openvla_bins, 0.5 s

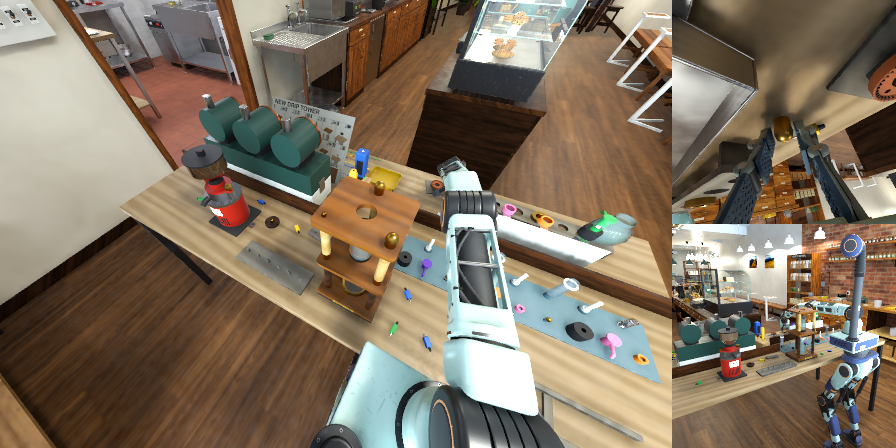R 555 -113 961, 61 25 75, -40 -72 56, 29. Base. Head 30 52. Camera 713, 0 -62 -79

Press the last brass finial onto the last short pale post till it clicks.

128 126 126 128 128 128 23 128 128 128 128 128
